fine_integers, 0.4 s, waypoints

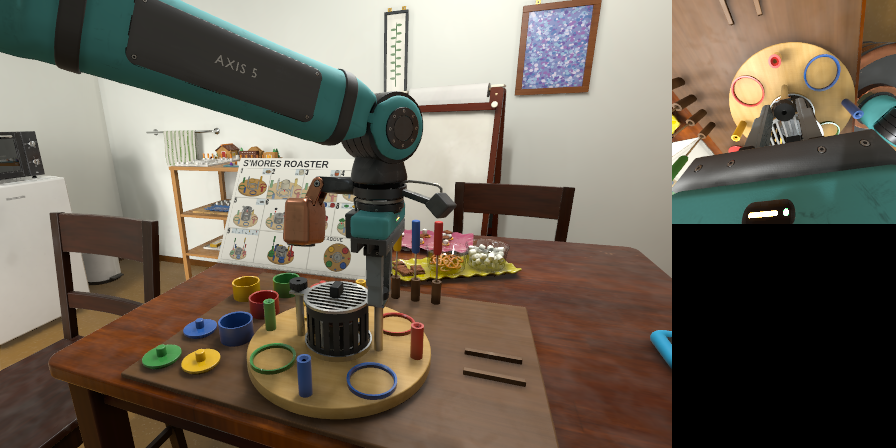R 500 -305 126, 1 0 -100, -100 -6 -1, 33. Camera 36 -459 359, 87 41 -27, 42 -91 -3
50029,-30453,12636,-22830,21505,-79,3321

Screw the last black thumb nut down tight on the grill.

50078,-30490,12581,-26225,17272,-43,1921
